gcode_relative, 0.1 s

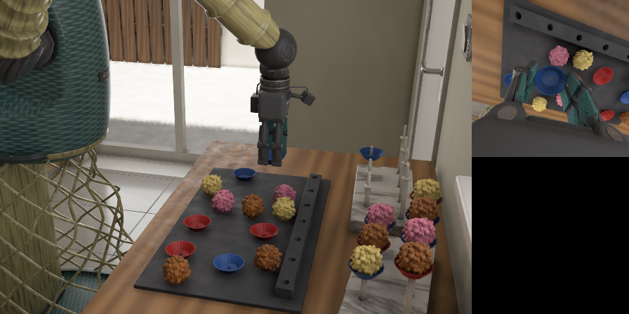R 685 -223 128, 0 1 -100, -3 -100 -1, 53. Base. Camera 841 -1386 627, -18 90 -40, 98 20 0

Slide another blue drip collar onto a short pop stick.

G91 G1 X20.3 Y-2.2 Z8.5 A0.0 B0.0 C0.0 S49.4
